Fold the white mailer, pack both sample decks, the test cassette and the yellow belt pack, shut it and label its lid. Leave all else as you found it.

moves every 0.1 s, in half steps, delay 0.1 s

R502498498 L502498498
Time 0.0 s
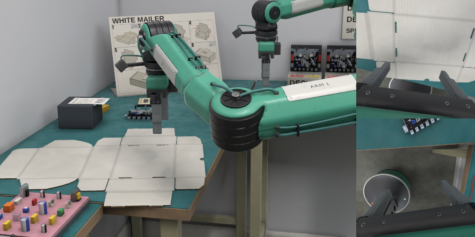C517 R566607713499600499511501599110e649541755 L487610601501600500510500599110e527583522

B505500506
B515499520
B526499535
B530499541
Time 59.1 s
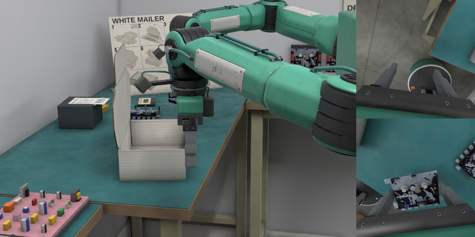C517 R501613684498600501430498572096e569557744 L504604527500600500500500600080e562562454

R456476393500456502500
R458480391500456502500
R463486388500456500500
R469494386500458500500e423492420
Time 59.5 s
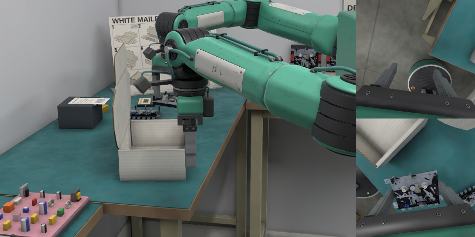C517 R491609662498600500412498547096e551553729 L504604526500600500500500600080e562562454

R473500383500458502500e430490417
R477504385500458504500e436494415
R481506384500456502500e438504412
R482506392500460502500e446506414
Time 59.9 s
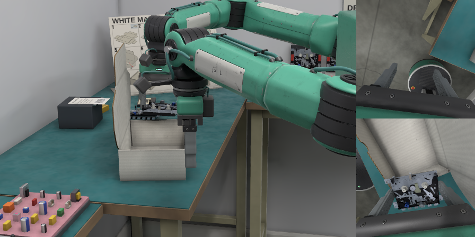C517 R485609637497600500402497517096e537552712 L504604526500600500500500600080e562562454

R489504431500474502500
hold
R502496502
hold
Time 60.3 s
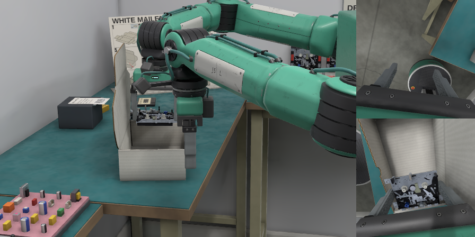C517 R483610625496600500400496501096e533552705 L504604526500600500500500600080e562562454

hold
hold
hold
R502498504
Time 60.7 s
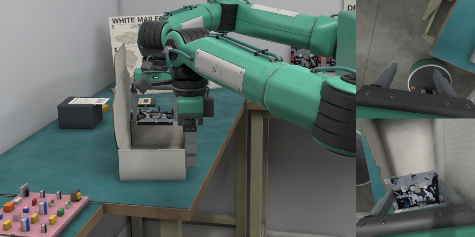C517 R483610625496600500400496502096e533552705 L504604526500600500500500600080e562562454

hold
hold
hold
R502536500
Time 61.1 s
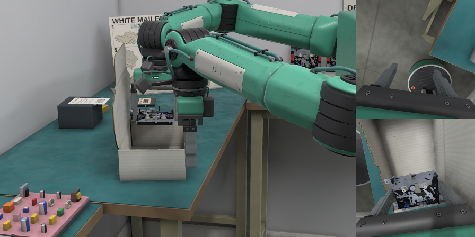C517 R483610626496600500400496502096e533552705 L504604526500600500500500600080e562562454

R504572500
R506594503e490546495
R504588502500500500500e492542495
R504568500e494532495
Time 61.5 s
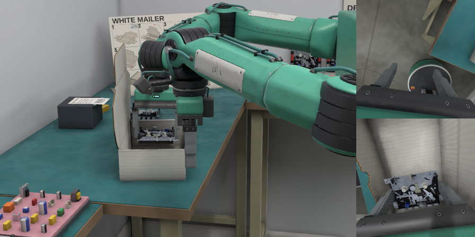C517 R483627626496600500400496502096e532560705 L504604526500600500500500600080e562562454

R504544500500500500514
R502520500500500500508
hold
R502498502
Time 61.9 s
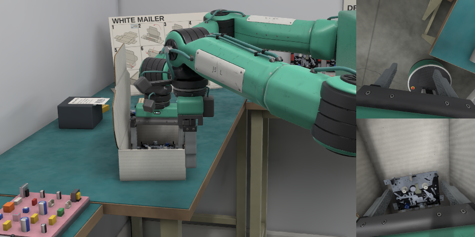C517 R483634625497600500400497502104e532563704 L504604526500600500500500600080e562562454

hold
hold
R502494500
R502480500
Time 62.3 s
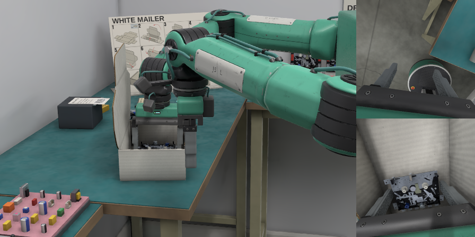C517 R483633626497600500400497502104e532563705 L504604526500600500500500600080e562562454

R502460500
R500438502
R500424502
R500418502e504462498
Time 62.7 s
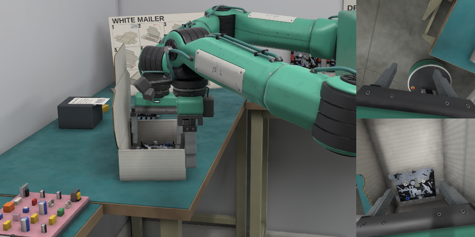C517 R483622626497600500400497502104e532558705 L504604526500600500500500600080e562562454

R503422508e508460503
R511444549500502500500e525474537
R519470594500504498500e543492571
R520484621500506498500e556500586
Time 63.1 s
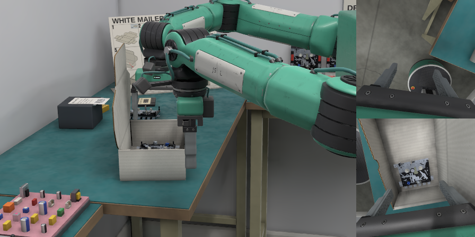C517 R485610635497600500400497503104e538552713 L504604526500600500500500600080e562562454

R518486622500506498503e558502580
R512490620500506498500e559508574
R504496621500506498500e558510566
R490502622502506498500
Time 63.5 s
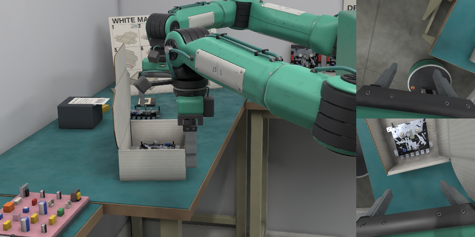C517 R487609661498600499400498507107e551553730 L504604526500600500500500600080e562562454

R480506619502506498500
R473512616500508498500
R469516615
R465518615500506500500e520510518
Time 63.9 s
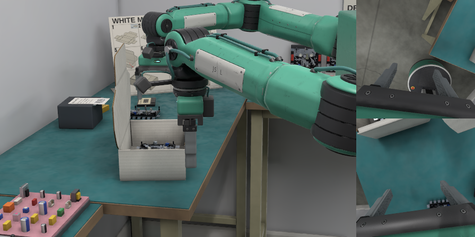C517 R482611685499600499401499512107e559557738 L504604526500600500500500600080e562562454

R465516615502506500503
R465514613502506500500
R465516613502506498500
R465516613502506498500e492510495
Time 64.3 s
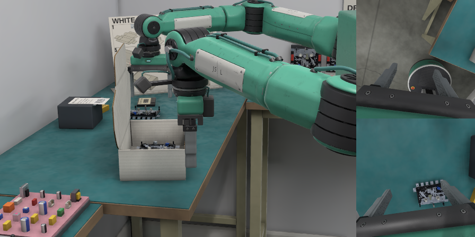C517 R474615709500600500401500516110e562560740 L504604526500600500500500600080e562562454

R468516605502506500500e489506493
R479508568
hold
hold
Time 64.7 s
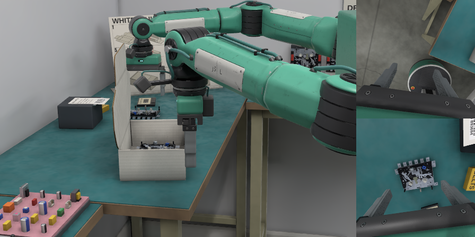C517 R469617724500600500402500519110e561561740 L504604527500600500500500600080e562562454

hold
R500498498500502500500
hold
R500522498500498500500
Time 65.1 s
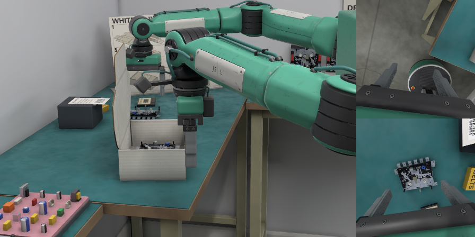C517 R469617724500600500402500519110e561561739 L504604527500600500500500600080e562562454

R498564500500494500500
R498586500
R498578500
R500548498500500502476
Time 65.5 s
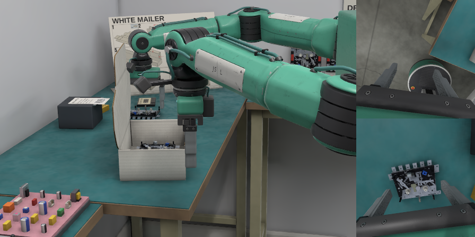C517 R468632724501600500401501517110e560567739 L504604527500600500500500600080e562562454

hold
R504500500
hold
hold
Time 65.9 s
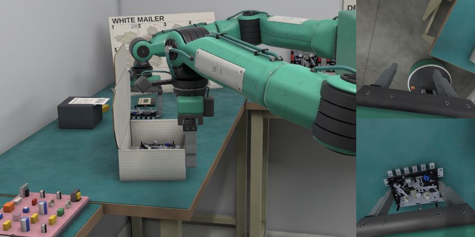C517 R468635724500600500401500517096e560568739 L504604527500600500500500600080e562562454

hold
R502478496e492490495
R503446492e494472495
R509424469500498500500e500468498 Le498496502
R523428434e504476500
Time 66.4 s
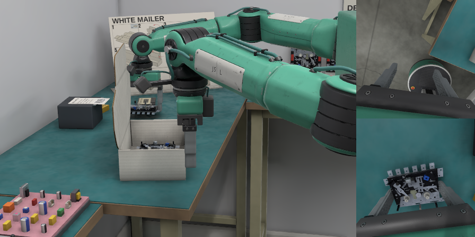C517 R469626722500600500401500517096e561564739 L504604527500600500500500600080e562562454

R533446405500496502500e502478500
R539462391500496502500
R539466385500496500500
R539468387498496500500
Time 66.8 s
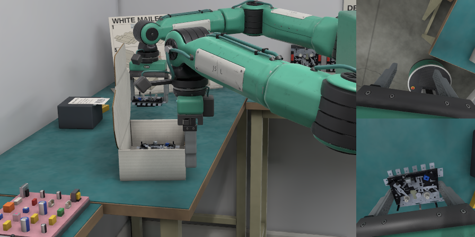C517 R477617698499600501401499514096e561560739 L504604526500600500500500600080e562562454

R539468385498496500500e480484482
R542468383498496500500e476478478
R540470383500496500500
R534472383500494502500
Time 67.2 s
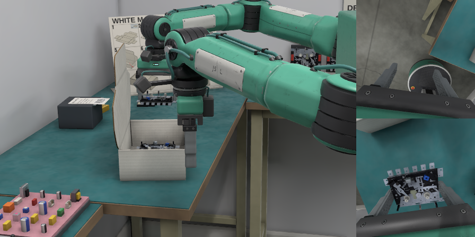C517 R485611674498600501401498511096e557556735 L504604526500600500500500600080e562562454

R526478382
R520482379498496500500e445484442
R510490378498496500500e440482432
R500496377500494502500e437486422
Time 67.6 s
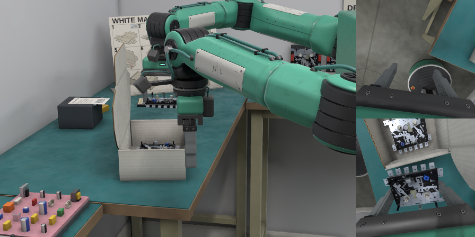C517 R488608652498600500400498508096e547552724 L504604526500600500500500600080e562562454

R494500377e436494413
R490502378500496502500e439498408
R488504376498496502500e443500404
R490504378498496502500e448500398
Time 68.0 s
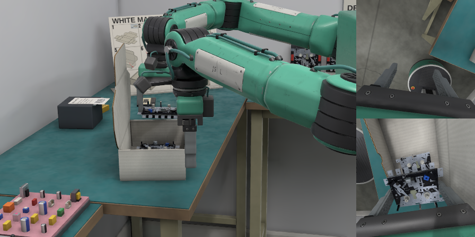C517 R485609623498600500400498505096e534551706 L504604526500600500500500600080e562562454

R490504378500496502500e454502395
R488502378500496502500e459504389
R491502405498496502500e470508413
R497500451e486506456
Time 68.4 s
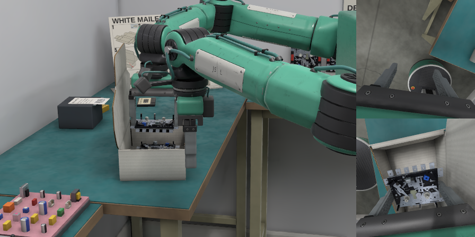C517 R483610602497600501400497502096e526551685 L504604526500600500500500600080e562562454

Re497502490
hold
hold
R504534502
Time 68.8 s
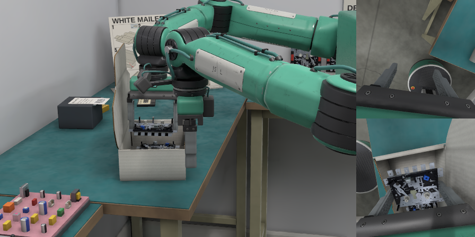C517 R483611600496600499400496502096e526551684 L504604526500600500500500600080e562562454

R504572504502498500500
R503594506
R504586504e494544497
R504566502e495534493
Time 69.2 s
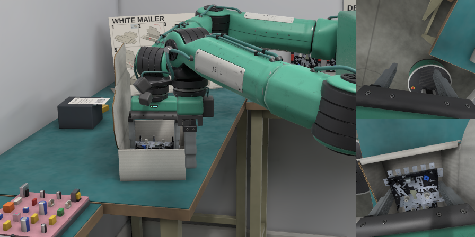C517 R483627601497600501400497501096e524560684 L504604526500600500500500600080e562562454

R504542500498500502514e496524496
R504520500498500500508
R502506502
hold
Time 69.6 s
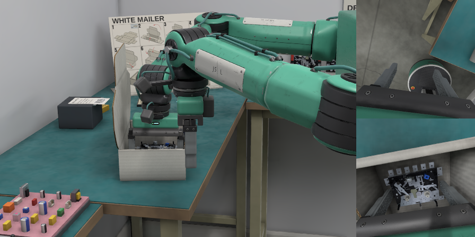C517 R483633601497600500400497501104e524563684 L504604526500600500500500600080e562562454

hold
hold
R502494502
R502478502
R502460502
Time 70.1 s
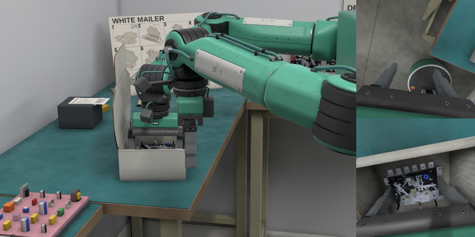C517 R483631601497600500400497501104e524562684 L504604526500600500500500600080e562562454

R502438500
R502426502
R500418502e504458496
R501422510500506500500
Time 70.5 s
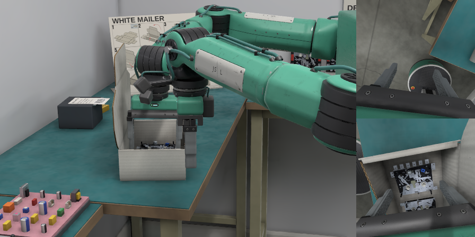C517 R483618601497600500400497501104e525555685 L504604526500600500500500600080e562562454

R507446551500528500500
R513474598500552500500
R514488626498566500500e540490602
R514490626498566500500e547488599
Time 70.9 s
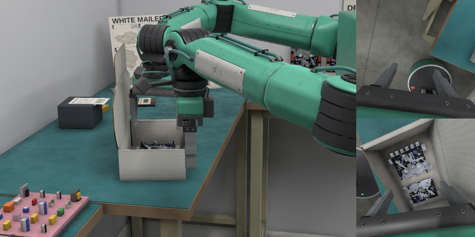C517 R485610617497600500405497532104e531551699 L504604526500600500500500600080e562562454

R514488624498568500500e551492595
R516490624498568498500e555498592
R514490624498566498500
R512492626500566500500
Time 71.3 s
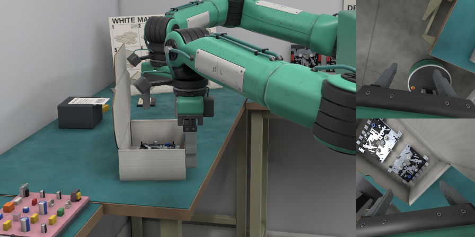C517 R487608643497600499431499573104e543550719 L504604526500600500500500600080e562562454

R506494625500568500500
R500496625500568500497e558502562
R492500624500568498500
R486504621500568500500
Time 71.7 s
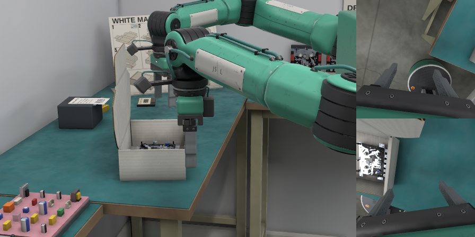C517 R487608669498600500474499597101e556551733 L504604526500600500500500600080e562562454

R482508621500568500500
R480510623500568500500e537512532
R478510622500568500500e532510525
R478510620500566500500e522512518
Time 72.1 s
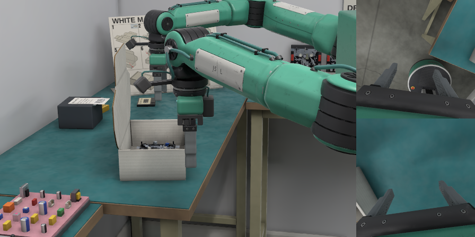C517 R483610695499600500523501597101e565554741 L504604527500600500500500600080e562562454

R478510620500566500500e517510514
R478510620502566500500e511508509
R478508618502566500500e504508504
R478510620502568500500e502510502
